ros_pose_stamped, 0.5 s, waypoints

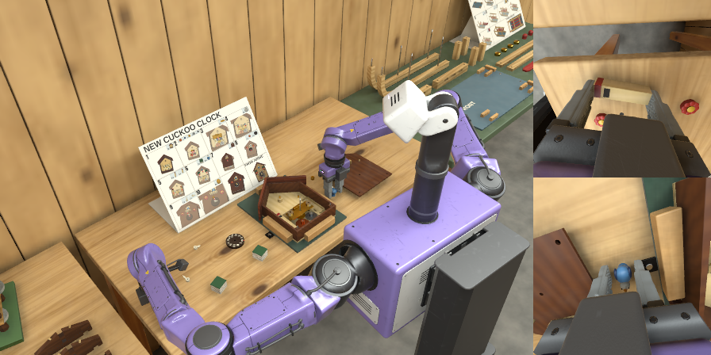R 518 -151 869, -1 0 -100, 1 100 0, 35. L 415 536 872, 0 0 -100, 99 -11 0, 77. Base. Camera -460 726 2031, 65 -41 -64, -57 -82 -5
right_pose: {position: {x: 0.5182, y: -0.1515, z: 0.8691}, orientation: {x: -0.005, y: -1.000, z: 0.002, w: 0.003}}
right_gripper: {position: 0.0352}
left_pose: {position: {x: 0.4152, y: 0.5357, z: 0.8722}, orientation: {x: 0.746, y: 0.666, z: -0.002, w: 0.001}}
left_gripper: {position: 0.0768}
base: {forward: 0.0000, left: 0.0000, turn_left: 0.000}

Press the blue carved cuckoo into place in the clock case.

right_pose: {position: {x: 0.5201, y: -0.1532, z: 0.8836}, orientation: {x: -0.004, y: -1.000, z: 0.002, w: 0.003}}
right_gripper: {position: 0.0003}
left_pose: {position: {x: 0.4152, y: 0.5357, z: 0.8880}, orientation: {x: 0.746, y: 0.666, z: -0.002, w: 0.001}}
left_gripper: {position: 0.0669}
base: {forward: -0.0001, left: 0.0000, turn_left: 0.000}
